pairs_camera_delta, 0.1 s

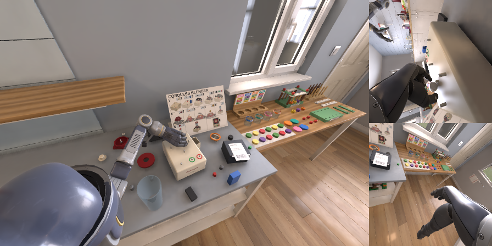R 506 205 245, 0 77 64, 48 -56 68, 96, tips 15 -12 123, 21 106 124, 4 106 125, -13 107 122, -28 104 102. L -9 101 738, 56 16 81, -68 -46 56, 22, tips 15 -21 124, 15 -73 125, 6 -43 75, -10 -40 66, -21 -40 60. Base. Head 28 39. Camera 657, 0 -77 -64

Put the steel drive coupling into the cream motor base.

R: position x=+0 y=+0 z=+0 | L: position x=+0 y=+0 z=+1 grip=-3 thumb thumb_x=+0 thumb_y=-3 thumb_z=+0 index index_x=+0 index_y=+3 index_z=+0 middle middle_x=+0 middle_y=+0 middle_z=+0 ring ring_x=+1 ring_y=+0 ring_z=+0 little little_x=+0 little_y=+0 little_z=+0 | base forward=+0 left=+0 turn_left=+0.0 | head pan=-0.1 tilt=+0.0
